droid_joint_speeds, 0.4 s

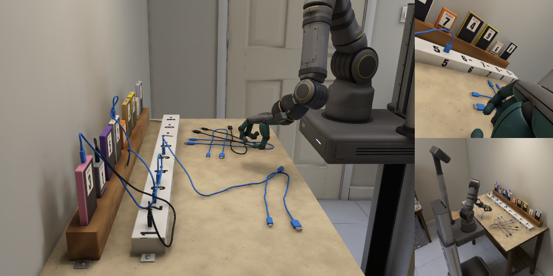R joints -19 26 32 134 98 -63 -13, 373 148 887, 28 -2 -96, 64 -74 20, 14, tips 14 21 90, 15 58 91, 5 37 62. Torso joints 564. Base. Camera 524 1111 1243, -4 -94 -33, -100 4 1

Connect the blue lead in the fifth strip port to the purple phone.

[-0.05, 0.21, 0.19, -0.07, 0.45, -0.09, -0.81, 0.83, 0.000, 0.000, 0.000, 0.000, 0.000, 0.000, 0.000, 0.000, 0.000, 0.000, 0.000, 0.000, 0.000]
